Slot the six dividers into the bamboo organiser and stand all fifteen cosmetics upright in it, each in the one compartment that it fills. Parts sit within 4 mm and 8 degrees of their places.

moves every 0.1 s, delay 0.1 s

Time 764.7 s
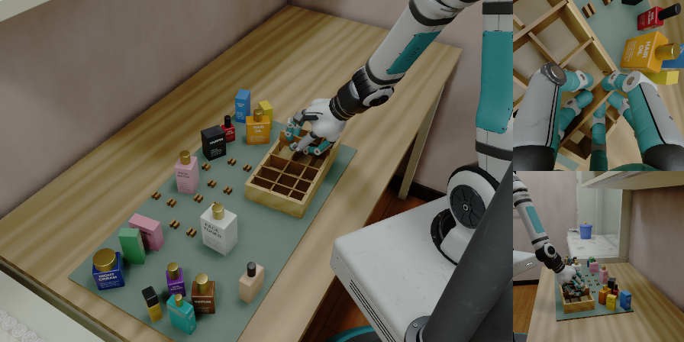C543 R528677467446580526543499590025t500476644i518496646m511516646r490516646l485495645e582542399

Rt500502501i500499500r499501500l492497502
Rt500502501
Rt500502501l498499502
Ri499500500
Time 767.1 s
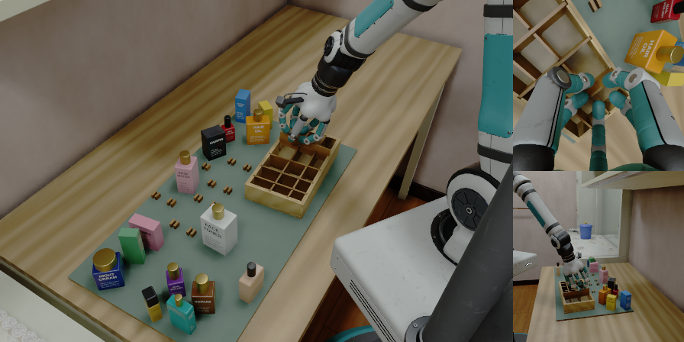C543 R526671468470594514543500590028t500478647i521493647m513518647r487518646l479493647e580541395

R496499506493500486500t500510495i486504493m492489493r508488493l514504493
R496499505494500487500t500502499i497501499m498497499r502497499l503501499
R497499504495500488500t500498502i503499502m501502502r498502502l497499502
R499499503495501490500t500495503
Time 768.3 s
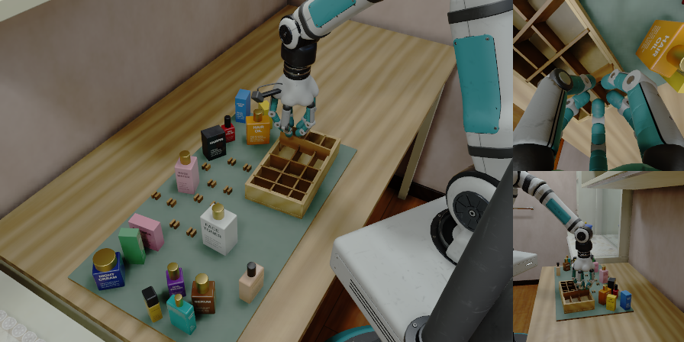C543 R525671471500600500544500590023t500480647i518494647m511516647r489516647l481494647e570546404

R503505499
R501506499
R501506499
R501506500
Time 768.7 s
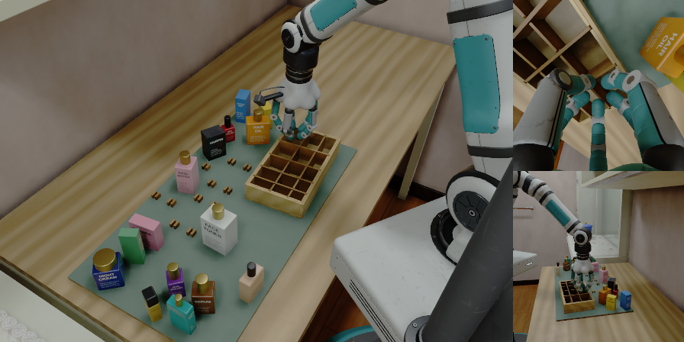C543 R526673471500600500544500590023t500480647i518494647m511516647r489516647l481494647e570546405

R501506500
hold
hold
hold
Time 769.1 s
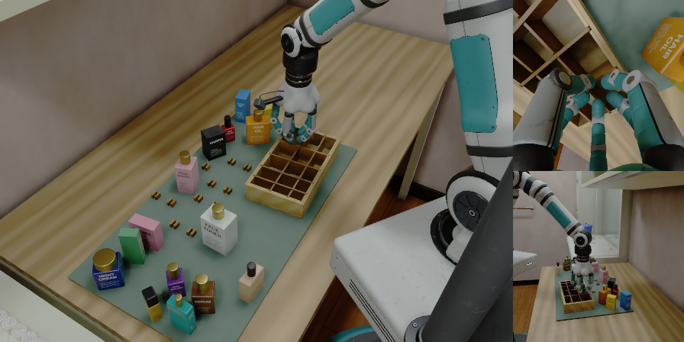C543 R526675471500600500544500590023t500480647i518494647m511516647r489516647l481494647e570547406

R500492500t500499500i501499500m501501500r499501500l499500500
R497485501500499500500
R489478504500496500500
R480475508500493500500i501500500
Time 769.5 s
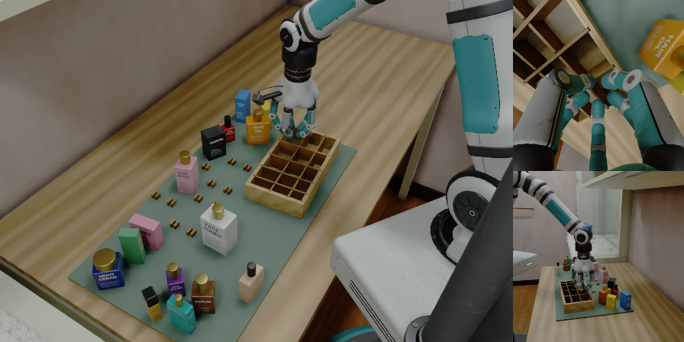C543 R525672471500600500544500590024t500480647i519494647m512516647r488516647l481494647e570546405

R469475513500489500500
R460478516500486500500
R454485519500484500500
R452491519500483500500
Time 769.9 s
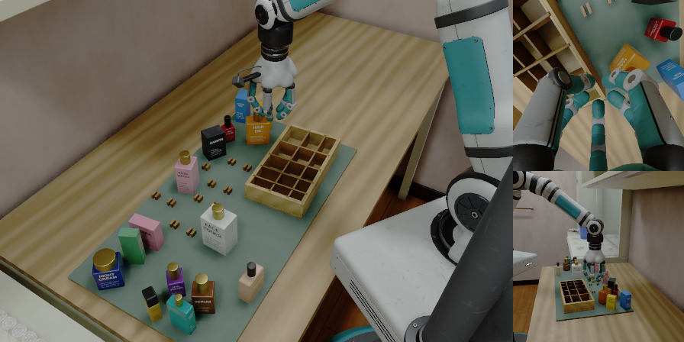C543 R512663476500600500530500596025t500480647i520494647m512517647r488517647l481494647e566549407

R452499519500483501500
R455506518500485501500
R464515515500488501500
R475519510500491501500
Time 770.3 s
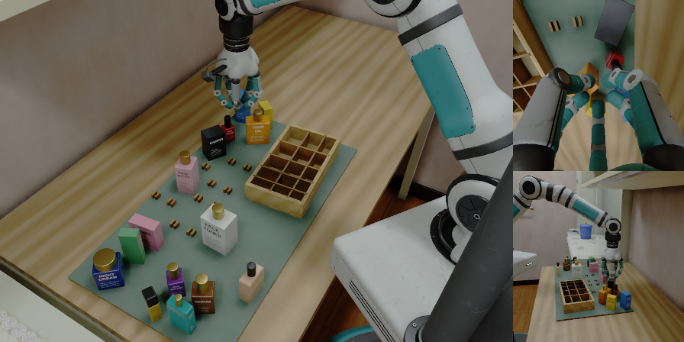C543 R491662485500600500506500600025t500480647i520494647m512517647r488517647l481494647e554559415

R487518505501495501500
R496513502501498501500
R500507500
hold
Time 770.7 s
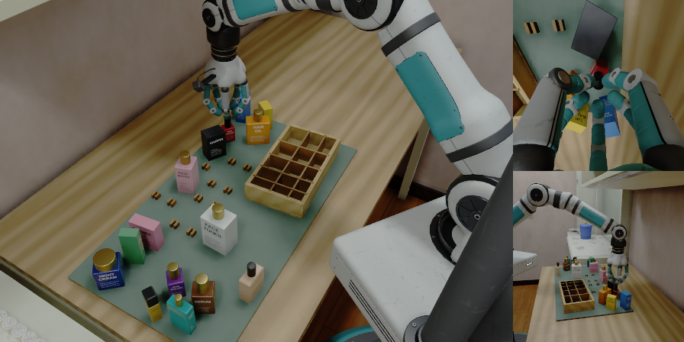C543 R484670488500600500497500600025t500480647i520494647m512517647r488517647l481494647e548566419

R501499499500500500500
hold
hold
R502506500
R502513501500499500500t500502500i498501500m499499500r501499500l502500500
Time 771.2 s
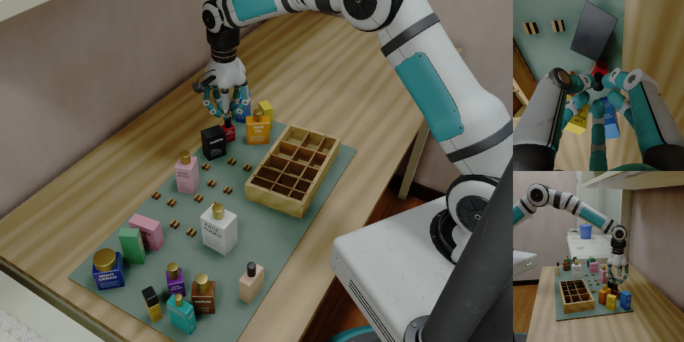C543 R484670488500600500497500600025t500480647i520494647m512517647r488517647l481494647e548567419

R501516501t500505500i495502500m497496500r503496500l505501500
R501513500
R501507499t500505500i495502500m497496500r503496500l505502500
Rt500505500i494502500m497495500r503496500l505502500
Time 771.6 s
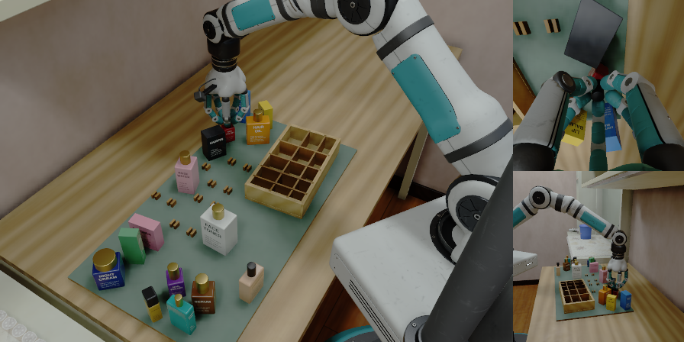C543 R484676488500600500496500600018t500483647i517495647m510514647r489514647l484494647e547569421

Rt500505500i494501500m497496500r503496500l505502500
Rt500501499i498500499m499498499r501498499l502501499
Rt500510493i485504490m491487490r509487490l515505490
Rt500520486i473509479m483477479r517477479l527509479
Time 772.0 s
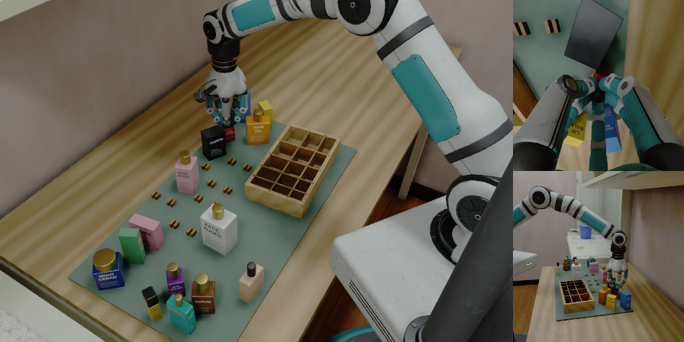C543 R484677488500600500496500600014t500486647i514496648m509512648r491512648l486495648e547569421

R501498500t500526481i466511470m479472471r521472471l534511470
R502490499t500525483i467511472r520473473l533511472
R502482498t500524483m480473473l533510472
R506473494500498500500
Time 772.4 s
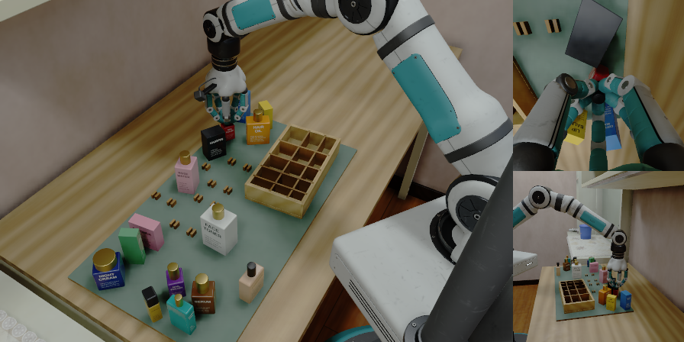C543 R484675488500600500496500600010t500487646i512496646m508511646r492511646l488496646e547569421

R511469488499496500500
R519467478498493500500
R528471468497489499500
R533475462497487499500
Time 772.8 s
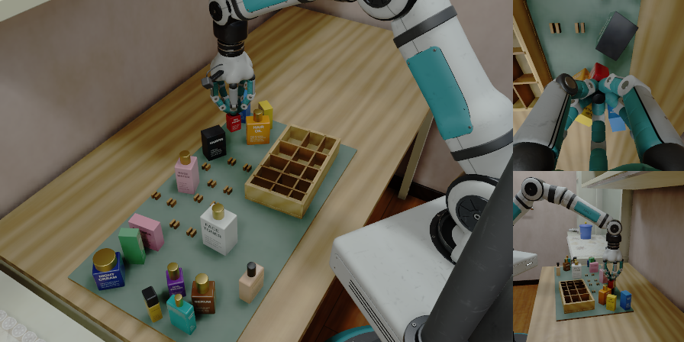C543 R490662481500600498488502599010t500487646i512496646m508510646r492511646l488496646e552560415

R535480460496486499500
R536485459496486499500
R536488458496485499500
R536491457495485499500
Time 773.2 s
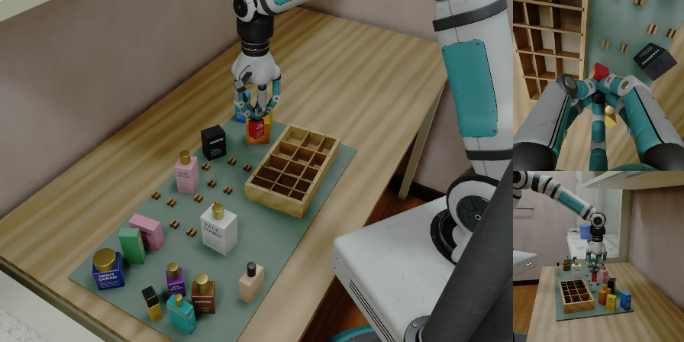C543 R504655464502600494468506595010t500487646i512496646m508510646r492511646l488496646e564548403

R537494456495485499500
R537499457495486499500
R536504458495486499500
R532512464496487499500
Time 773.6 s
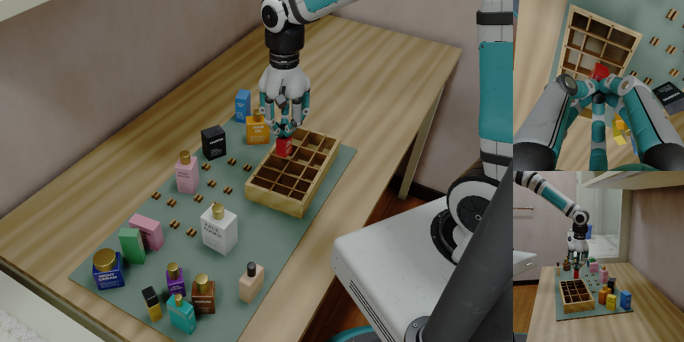C543 R519654446504599489449512585010t500487646i512496646m508510646r492511646l488496646e575540390

R525518472497490500500
R515518483498494500500
R506515493
R502509498
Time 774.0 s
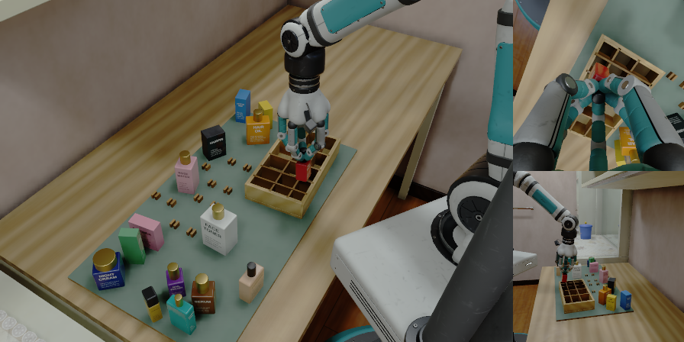C543 R528661435506599486439515577010t500487646i512496646m508510646r492511646l488496646e580538384

hold
hold
hold
R502502498500502500500
R502506496500503500500
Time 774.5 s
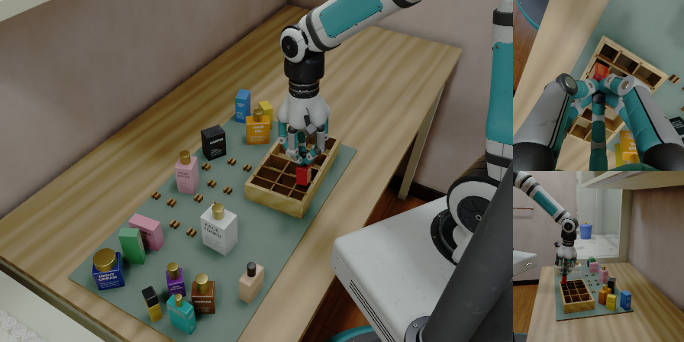C543 R528662435506599486439515577010t500487646i512496646m508510646r492511646l488496646e579538385

R502506497
R501504499
R500503503i468511472m479473473r519472474l533509473
R499502506
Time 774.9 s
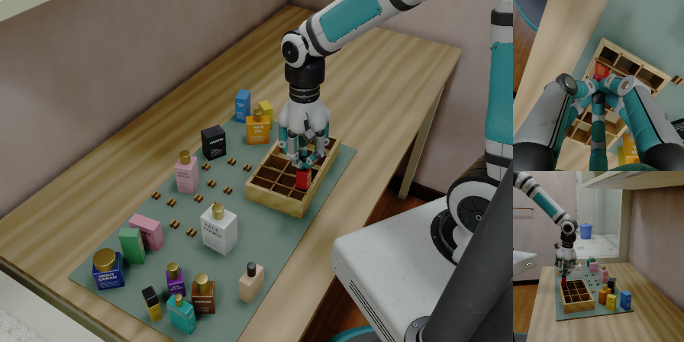C543 R528665434506599486441515579010t500487646i512496646m508510646r492511646l488496646e579539386

R500503505
R501504500501500501500
R503507495505500502500
R504510492508500503500
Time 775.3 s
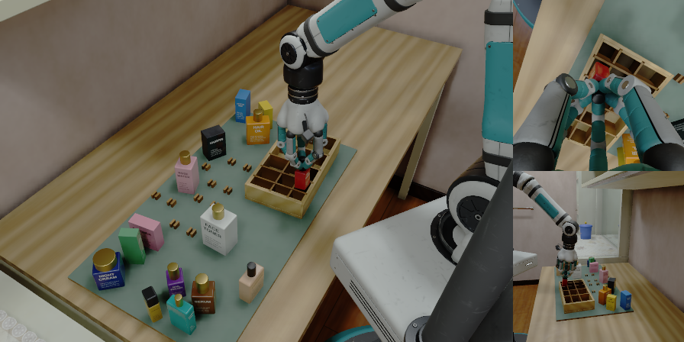C543 R527666436506599485441515579010t500487646i512496646m508511646r492511646l488496646e577539388

R504513491509500504500
R504514493508500504500
R502512496506500503500
R502509498503500501500t500518488i475509481m484479481r515478481l526507481
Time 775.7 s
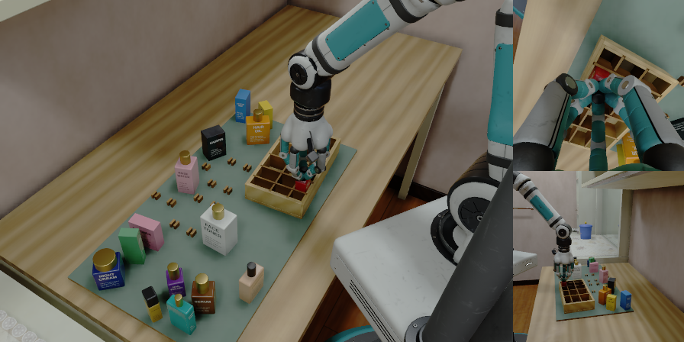C543 R528671433502600496440504580010t500487646i512496646m508511646r492511646l488496646e580538384

R501506499t500506497i491503495m494492495r506492495l510503495
Rt500499500i501500500m500500501r500500501l499500500
R501500500m500501500r500501500
Rt500500499m500500499r500500499
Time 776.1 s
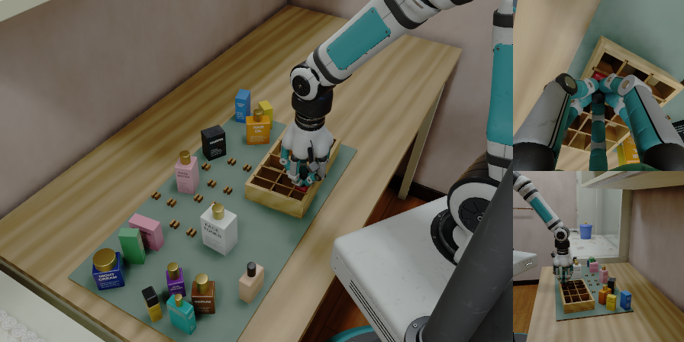C543 R529675433500600500440500580012t500486646i513496647m508511647r491511647l487496647e579538385

Rt500500499i500500499m500500499r500500499l500500499
Rt500498499i502500499m501502499r499501499l499499499
R501498500t500499499i500500499m500501499l500500499
R501491500t500496499i505499499m503504499r497504499l496498499
R500482499t500495500i506498500m504505500r497505500l494498500
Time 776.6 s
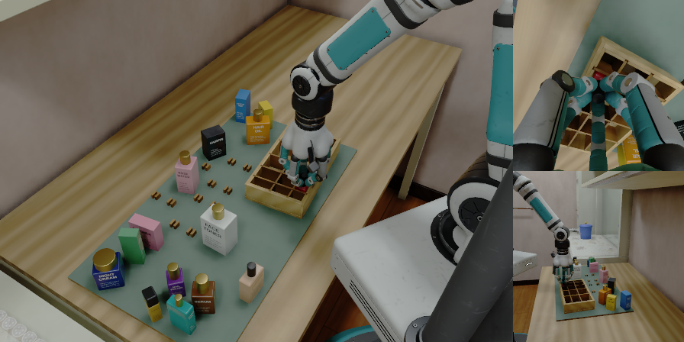C543 R529675433500600500440500580016t500484646i515495646m509513646r490513646l485495646e579538384

R496476495t500495501
R490474489500499500500i504498501m502503501r498503501l496499501
R479475479500498500500t500498501
R469478470500496500500
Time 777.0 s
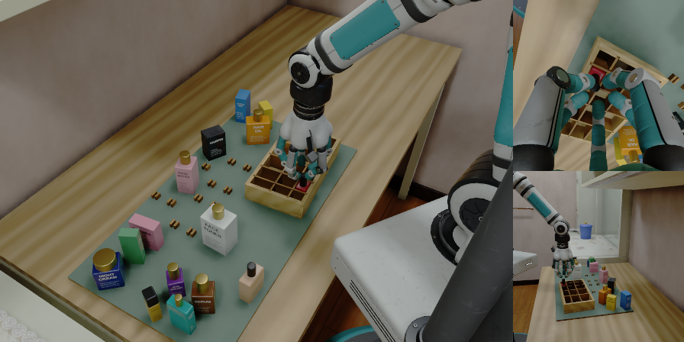C543 R526666431500600500440500580027t500479646i521494646m513518646r487517646l479493646e584537379

R462483463500496500500
R458488460499496500500
R457492459499495501500
R457494459499495501500
